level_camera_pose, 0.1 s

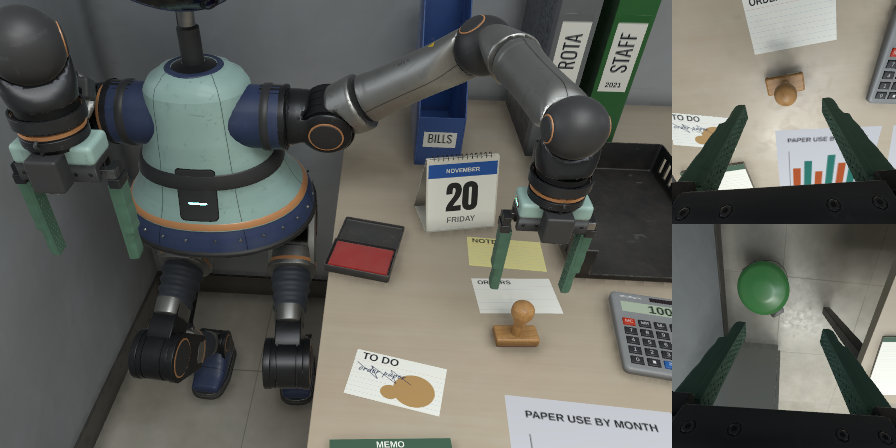R -272 408 476, 0 100 0, 100 0 -8, 80. L 257 517 530, 1 100 0, 100 -1 -8, 80. Camera 636, 0 62 78, 100 0 0
R432602369500600500600500492080 L564629382501600500600499492080

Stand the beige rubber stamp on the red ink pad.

L564630382500600500600500492080
